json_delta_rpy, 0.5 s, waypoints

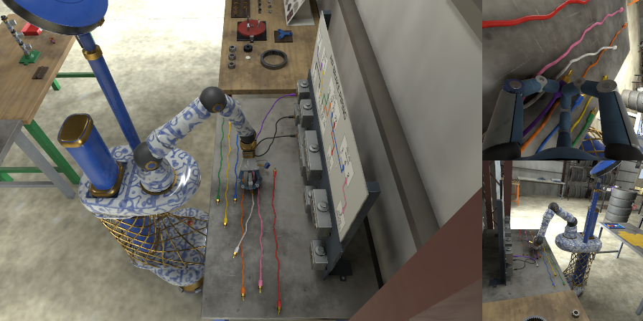R 455 24 26, 5 -72 -69, -83 -41 37, 7, tips 0 -15 133, 7 4 128, -7 10 132. Base. Camera 475 -745 1305, -4 59 -81, 100 3 -3

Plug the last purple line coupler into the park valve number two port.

{"arm": {"position": {"x": -1.0, "y": 1.6, "z": -6.9}, "rotation": {"roll": 9.7, "pitch": 1.0, "yaw": -1.0}, "grip": 0.00, "thumb": {"thumb_x": 0.0, "thumb_y": 6.0, "thumb_z": -3.6}, "index": {"index_x": -0.8, "index_y": 0.0, "index_z": 0.0}, "middle": {"middle_x": 4.1, "middle_y": -7.9, "middle_z": -4.7}}}
